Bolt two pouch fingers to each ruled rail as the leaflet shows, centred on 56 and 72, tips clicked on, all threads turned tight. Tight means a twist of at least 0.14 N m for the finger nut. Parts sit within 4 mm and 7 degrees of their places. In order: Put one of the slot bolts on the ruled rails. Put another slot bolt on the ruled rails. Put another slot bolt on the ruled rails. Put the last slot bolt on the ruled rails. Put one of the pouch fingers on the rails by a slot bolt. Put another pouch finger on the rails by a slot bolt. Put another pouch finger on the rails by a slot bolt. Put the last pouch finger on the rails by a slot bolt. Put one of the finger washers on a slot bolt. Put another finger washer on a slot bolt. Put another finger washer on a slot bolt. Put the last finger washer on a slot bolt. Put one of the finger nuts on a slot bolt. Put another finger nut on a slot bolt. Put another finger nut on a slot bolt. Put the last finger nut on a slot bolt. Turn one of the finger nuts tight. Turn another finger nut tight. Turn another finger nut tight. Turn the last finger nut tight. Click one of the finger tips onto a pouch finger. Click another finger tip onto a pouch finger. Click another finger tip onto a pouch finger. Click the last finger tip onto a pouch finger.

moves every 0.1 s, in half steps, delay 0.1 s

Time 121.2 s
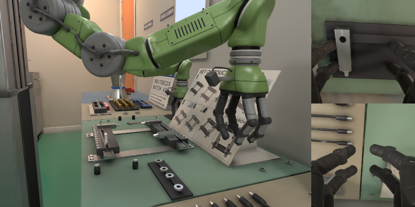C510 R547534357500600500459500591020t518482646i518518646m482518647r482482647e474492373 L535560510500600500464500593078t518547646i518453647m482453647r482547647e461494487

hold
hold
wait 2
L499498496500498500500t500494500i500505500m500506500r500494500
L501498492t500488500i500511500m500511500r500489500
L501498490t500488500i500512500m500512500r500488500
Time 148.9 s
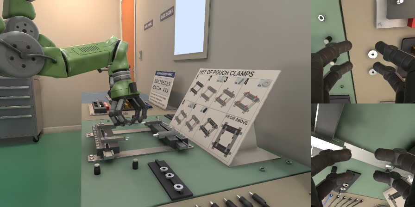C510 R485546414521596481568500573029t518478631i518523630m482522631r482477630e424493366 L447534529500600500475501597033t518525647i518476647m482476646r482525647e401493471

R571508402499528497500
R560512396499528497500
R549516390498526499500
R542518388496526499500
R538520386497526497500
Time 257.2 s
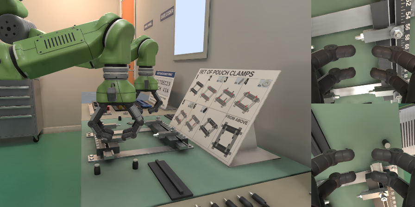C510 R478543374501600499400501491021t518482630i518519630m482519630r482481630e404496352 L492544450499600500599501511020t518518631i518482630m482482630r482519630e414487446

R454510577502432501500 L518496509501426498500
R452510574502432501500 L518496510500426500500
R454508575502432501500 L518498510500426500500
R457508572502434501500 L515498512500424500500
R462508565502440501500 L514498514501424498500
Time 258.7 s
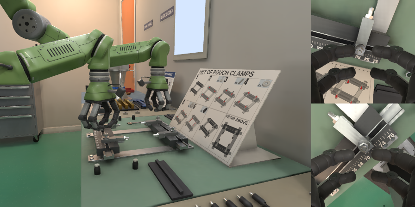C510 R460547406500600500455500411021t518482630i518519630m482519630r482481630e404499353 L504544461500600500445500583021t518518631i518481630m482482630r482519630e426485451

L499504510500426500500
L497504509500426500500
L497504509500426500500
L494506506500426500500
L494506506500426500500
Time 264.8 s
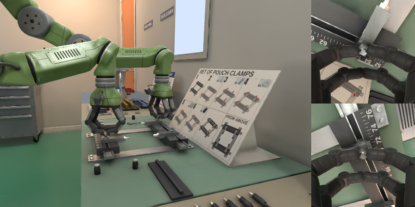C510 R464551408500600499401500512007t518489630i518512631m482506629r482494629e407497356 L508552463499600500438500579008t518512630i518487630m482494630r482506630e431481452

R514502490501612498500 L500500483501610498500
R511502487501610498500 L495500483500612500500
R510502484501610498500 L493500483500612500500
R506504483500610500500 L489500483500610500500
R502504482500612500500 L486500485500610500500
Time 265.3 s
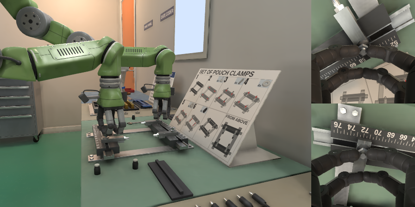C510 R467551406500600500457500590007t518489630i518512631m482506629r482494629e407493356 L509552458500600500534500594008t518511631i518487630m482494630r482506630e431480450

R500502481500612500500e501496498 L485500488500612500500
R497502480499610497500 L482500490500612500500e496504499
R494504481499610497500t500505498i500489493 L481500493500612500500e494510500
R490504481500612500500 L480500497500610500500
R486504485500612500500 L478500501500610500500
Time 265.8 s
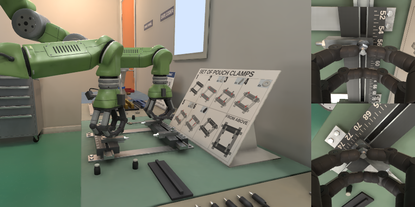C510 R467551402500600500544500590007t518489629i518512631m482506629r482494629e405491354 L506552456500600500595500532008t518511631i518487630m482494630r482506630e428482449

R485504488500610500500 L480500503500610500500
R484504492498610499500 L480500508500612500500
R482504496498612499500 L483500511500612500500
R481504500498610499500 L485500512500610500500
R480504502501610498500 L489500513500610500500
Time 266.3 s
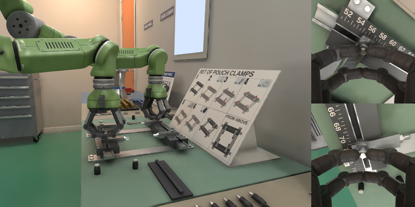C510 R464551400500600500600500500007t518488630i518512630m482506629r482494629e402486352 L502552457500600500571500430008t518511631i518487630m482494630r482506630e423483449

R482504504501612498500 L492500516500612500500
R484504509500612500500e505496504 L494500517500612500500
R487504512500610500500e510502508 L498500516500612500500e513488507
R489504513500604500500e510504508 L501500515500606500500
R490502509500578500500e509504510 L502500511500578500500
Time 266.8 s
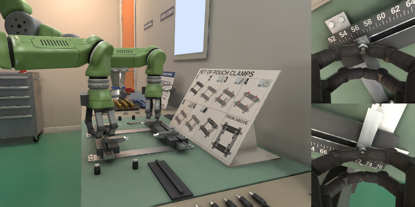C510 R460552401500600500554500416007t518488630i518512630m482506629r482494629e401483350 L500552461500600500479500402008t518511631i518487630m482494630r482506630e423481451

R494502506499550502500 L500500506500548500500
R497502503500534500500 L499500504500532500500
R497502503500530500500 L501500503501530498500
R497502503500522500500 L499500502501522498500
L497500501500512500500
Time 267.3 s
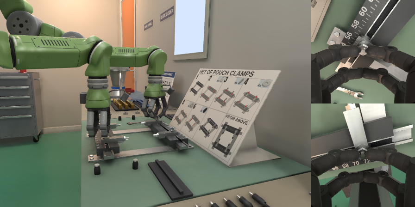C510 R459552403500600500508500400007t518488630i518512630m482506629r482494629e401483351 L501552463500600500435500424008t518511630i518487630m482494630r482506630e424479452

hold
hold
hold
Rt500503499i500494497m500496498r500505498 Lt500497498i500505497m500505497r500495497
Rt500500499i500499500m500499500r500501500 Lt500500499i500501500m500501500r500499500
Rt500499500i500501500m500501500r500499500 Lt500501500i500499500m500499500r500501500
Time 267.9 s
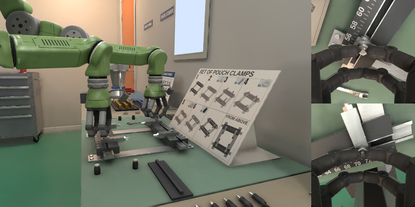C510 R459551404500600500503500400007t518488630i518512630m482506629r482494629e401483351 L502552463500600500431500427008t518511631i518488630m482494630r482506630e425474452

Rt500498500i500502500m500502500r500498500 Lt500502500i500498500m500498500r500502500
Rt500497500i500503500m500502499r500498499 Lt500502500i500497500m500498499r500502499
Rt500496500i500504500m500503499r500497499 Lt500503500i500497500m500497500r500503500
Rt500494500i500507500m500510500r500490500 Lt500507500i500493500m500490500r500510500
Rt500496501i500504500m500510501 Lt500505500i500495500m500490501
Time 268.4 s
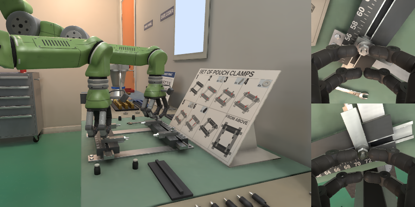C510 R459552404500600500503500400015t518484630i518515630m482509629r482491629e401483351 L502552463500600500431500427015t518515631i518484630m482491630r482509630e425474452

Rr500493501 Lt500502500i500498500
hold
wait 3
Lr500501501
R497500497500486500500 L494498498500484500500
R498500493500460500500 L491500495500460500500
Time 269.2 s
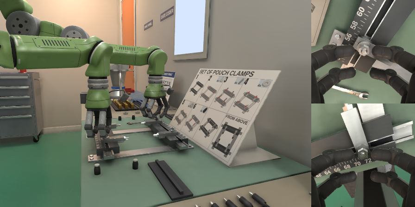C510 R459552404500600500504500400021t518481631i518518630m482518630r482482630e401483351 L502552463500600500431500427022t518519631i518481630m482482631r482518630e425474452

R500502487500432500500 L489500490502432501500
R503500486500408500500 L490500486502408501500
R505500485500394500500r500499500 L493498483500394500500e506498496
R509500486500390500500 L494500481500390500500e508496494
R512500489500390500500 L498500482500388500500
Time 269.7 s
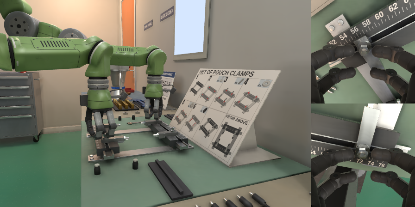C510 R460552401500600500563500422021t518481631i518518630m482518630r482482630e400485350 L500552461500600500489500401022t518519631i518481630m482482631r482519631e424477451

R513500492500390500500 L502500484500388500500
R514500496500388500500 L507496486501390498500
R513500498500388500500 L507500487500390500500
R514500503500388500500 L508500488500388500500
R513500505500390500500 L512498491500388500500
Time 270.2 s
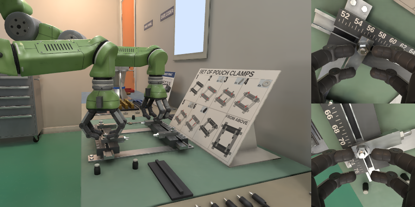C510 R464552399500600500599500512021t518481631i518518630m482518630r482481630e402489352 L502552457500600500578500438022t518519631i518481630m482482631r482519631e424479449

R512500508500390500500 L514498496500390500500
R511500512500390500500 L513500500500390500500
R508500513500388500500e522520516 L511498504501388498500e520492503
R504500514500388500500 L511498506500388500500
R499500515500388500500 L509498510500388500500
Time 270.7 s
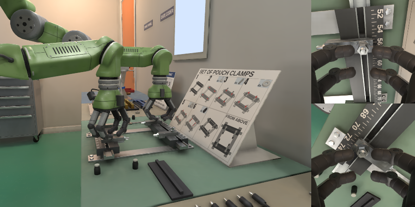C510 R467552401500600500553500585021t518481631i518518630m482518630r482481630e406492354 L506552456500600500597500523022t518519631i518481630m482482631r482519631e428479449

R498500516500390500500 L509498512500390500500
R495500515500390500500 L504500512500390500500
R490500516500390500500 L502498513500390500500
R489500513500388500500 L497498516500388500500
R485500512500388500500 L494498517500388500500
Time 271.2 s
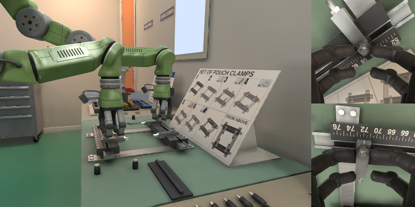C510 R468552406500600500456500590021t518481631i518518630m482518630r482481630e407496356 L509552459500600500533500594022t518519631i518481630m482482631r482519631e432478451

R484500509500390500500 L492498516500390500500
R482500504500390500500 L488498515500390500500
R480500502500390500500 L485500514500388500500
R481500500500390500500 L483500511502388501500
R482500496500390500500 L482498509502390501500
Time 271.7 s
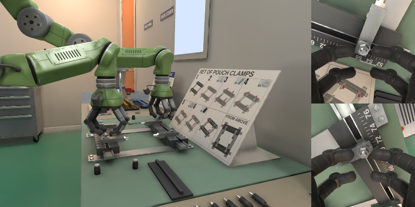C510 R464552408500600500401500511021t518481631i518518630m482518630r482481630e406499356 L508552463500600500438500578022t518519631i518481630m482482631r482519631e430481452

R484500492500388500500 L480498503500390500500
R485500488499388502500 L478498501500390500500
R486500486499390502500 L479500499500390500500
R489500488500400500500 L480500497500398500500
R491502488500416500500 L485500495500416500500
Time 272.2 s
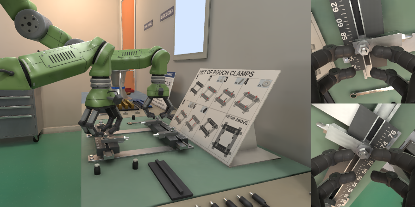C510 R460552406500600500445500416021t518481631i518518630m482518630r482481630e404501353 L504552464500600500402500480022t518519631i518481630m482482631r482519631e426486453

R495502490500442500500 L489498494500442500500
R498500495500472500500
L494500498500494500500
R498500499 L496500501
hold
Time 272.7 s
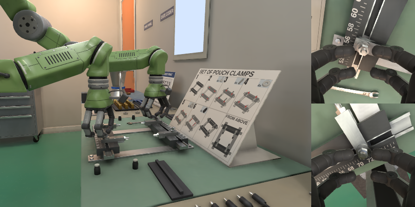C510 R459552404500600500487500401021t518481631i518518630m482518630r482481630e403503352 L502552464500600500420500440022t518519631i518481630m482482631r482519631e424488452

hold
Rt500503500i500497500m500498500r500502500 L496498499t500497500i500502501m500503500r500497500
Rt500505500i500495500m500495500r500504500 Lt500495500i500505501m500505500r500495500
Rt500505500r500504500 Li500505500m500505500r500494500
Rt500504500i500495500m500495500r500504500 Lt500496500i500506500m500505500r500494500
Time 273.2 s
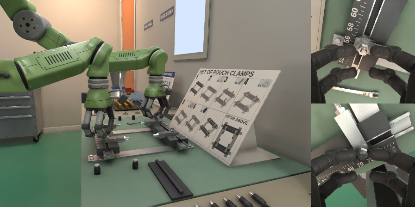C510 R459552404500600500486500401015t518485631i518515630m482515630r482484630e402503352 L502552464500600500420500440015t518515631i518484631m482485631r482515631e424488452

Rt500503500i500495500m500495500r500504500 Lt500497500i500506500m500505500r500494500
Rt500503500i500495500m500495500r500504500 Lt500502500i500503500m500505500r500494500
Rt500498500i500501500m500495500r500504500 Li500500499m500505500r500494500
Rm500495500r500504500 Lm500505500r500495500
Ri500501499m500495500r500504500 Lt500498500i500503499m500501499r500498499
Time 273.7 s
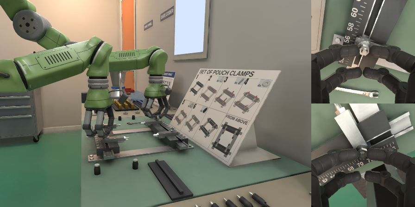C510 R459552404500600500486500401010t518486631i518513631m482508630r482489630e402503352 L502552464500600500420500440012t518515631i518487631m482492631r482507631e424488452

Rr500505501 Lt500495498i500507497m500504496r500496496
Rr500505500 Lt500492497i500511495m500508494r500491494
Rt500503499i500497499m500498499r500502499 Lt500492496i500512494m500510494r500491494
Rt500506498i500493497m500493496r500505496 Lr500491495
Rt500506500i500496500m500498499r500503499 Li500512494
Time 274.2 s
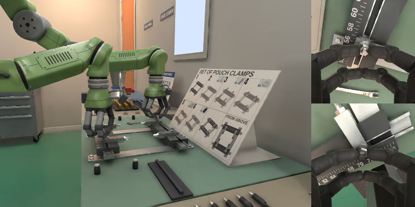C510 R459552404500600500486500401010t518486630i518512630m482506631r482493631e402503352 L502552464500600500420500440009t518513631i518489631m482493629r482505630e424488452

Rt500502500i500498500m500497499r500503499
Rt500503498i500495497m500495497r500506497
Ri500494496m500494496
Rt500504497i500493496m500493496r500507496
Rt500504498i500494497
hold
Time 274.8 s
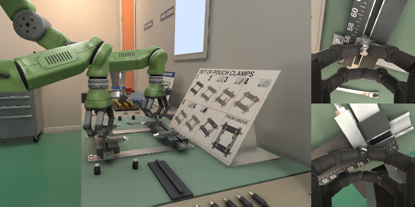C510 R459552404500600500486500401008t518488630i518512630m482505631r482493631e402503352 L502552464500600500420500440008t518513631i518489631m482494629r482505630e424488452

R498500499500506500500i500493496m500492496r500508496 L496500499500504500500
R499500504500528500500 L499500502500526500500
R499500508500554500500t500506497i500491495m500491495r500509495 L503500503500554500500
R502500511500580500500 L508500503501582498500
R506500513500600500500t500507497i500489495m500489494r500511494e517500517 L512500502501600498500e526468505
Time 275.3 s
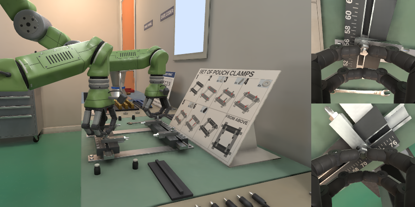C510 R459552405500600500467500406008t518488630i518512630m482505631r482494631e403502353 L503552464500600500410500456008t518513631i518489631m482494629r482505630e425487452

R509502512500610500500i500488494m500489493r500512493 L513500500500610500500
R511502510501612498500 L513498498502612501500
R513502507500612500500 L511498493500610500500
R514502503500610500500 L510498491500610500500
R515502499500610500500 L508500488501612498500
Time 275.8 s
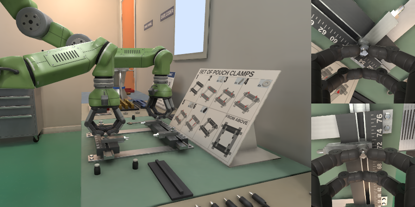C510 R462552408500600500404500473008t518489631i518512631m482505631r482494631e406500355 L507552464500600500412500548008t518513631i518489631m482494629r482505630e430481453

R514502496501610498500 L507500487501612498500
R515502495501612498500 L502500484500610500500
R512502491500612500500 L500500483500610500500
R511502487500612500500 L495500483500612500500
R507502486501610498500 L493500485500612500500
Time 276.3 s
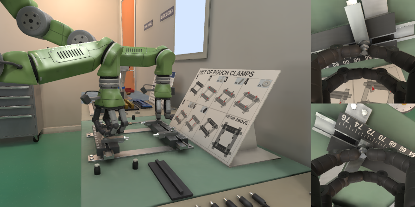C510 R467552407500600500432500574008t519488631i518512631m482505631r482494631e407496356 L509552460500600500504500600008t518513631i518489631m482494629r482505630e432478451

R503502484501610498500 L488500485500612500500
R502502484500612500500e502496501 L488500485500612500500
R500502483500612500500 L485500488500610500500
R495502483500610500500 L482500490500610500500
R491502484501610498500 L481500493500612500500
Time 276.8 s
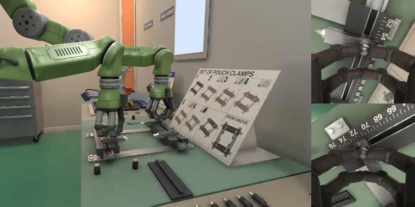C510 R468552403500600500526500597008t519488631i518512631m482505631r482494631e406494355 L507552456500600500586500551008t518513631i518489631m482494629r482505630e430478449

R488502485499612497500 L480500497498612499500
R486502486500612500500 L478500501498612499500
R484502490500612500500 L480500503500610500500
R484502492500610500500 L481500506500610500500
R480502495500610500500 L482500509500612500500
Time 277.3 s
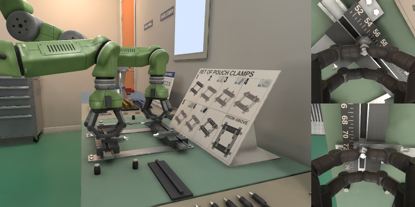C510 R465552400500600500595500530007t519488631i518512631m482505631r482494631e403490352 L503552456500600500589500454008t518513631i518489631m482494629r482505630e425479449

R481504500498612499500 L485500512500612500500
R482504504498612499500e500496500 L489500513500610500500
R481504506500610500500e502494501 L492500516500612500500e511490506
R484504509500610500500 L494500517500612500500
R485504512500612500500 L497500516500612500500
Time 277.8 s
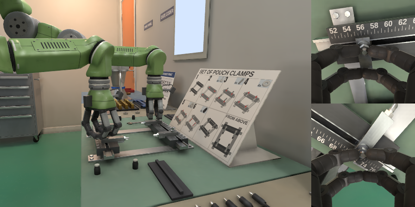C510 R461552400500600500583500444007t519488631i518512631m482505631r482494631e401487350 L500552459500600500519500402008t518513631i518489631m482494629r482505630e423478450

R487504512500608500500 L499500515500608500500i500512492
R492502512500592500500 L502500511500592500500
R494502511500572500500 L503500510500572500500
R495502507500542500500 L501500504500542500500
R495502502500516500500
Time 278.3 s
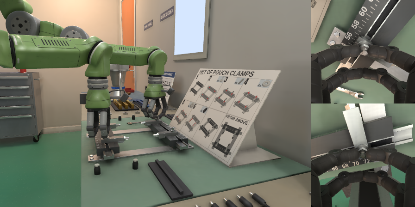C510 R459552403500600500506500400007t519488631i518512631m482505631r482494631e401482351 L501552463500600500434500425008t518513631i518489631m482494629r482505630e425475452

hold
L494500498501500498500
hold
hold
hold
